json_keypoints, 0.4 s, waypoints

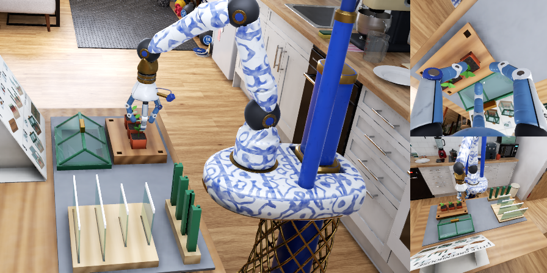R 403 -166 1027, 1 -4 -100, 91 41 -1, 47, tips 0 -32 146, 27 16 146, -28 16 146. Base. Camera 709 1489 1873, -27 -84 -46, -96 24 12
{"arm": {"points": [402.6, -161.9, 1147.2, 372.5, -180.3, 1027.7, 433.9, -152.7, 1026.9], "thumb": [0.0, -32.1, 146.5], "index": [26.7, 15.7, 146.4], "middle": [-27.6, 16.0, 146.2]}, "base": [0.0, 0.0, 0.000]}

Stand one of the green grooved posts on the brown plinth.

{"arm": {"points": [382.7, -58.3, 1173.2, 351.6, -64.3, 1053.2, 414.4, -58.4, 1053.2], "thumb": [0.0, -29.1, 146.0], "index": [23.4, 13.9, 146.1], "middle": [-25.1, 14.9, 145.8]}, "base": [0.0, 0.1, 0.000]}
